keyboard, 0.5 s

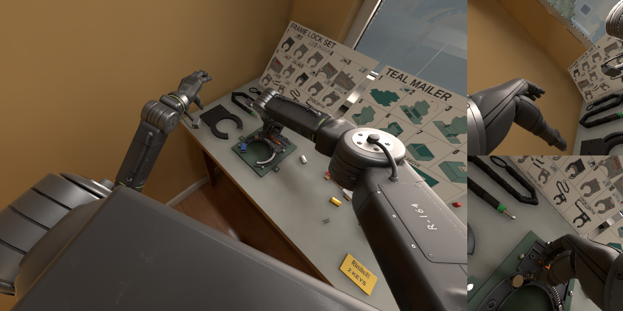R 138 542 454, -17 98 -14, 76 22 61, 17, tips 13 25 105, 21 55 105, 5 55 106, -9 34 55, -18 33 50. L -95 368 484, 28 71 64, -28 70 -65, 81, tips 13 10 103, 18 -89 104, 3 -90 105, -11 -90 102, -24 -88 86. Base. Camera 1365, 0 84 54, 100 0 0

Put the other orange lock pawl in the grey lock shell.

R> d22 r27 s25 i5 q2 l5 x1 index -1 -1 0 middle -1 -3 -2
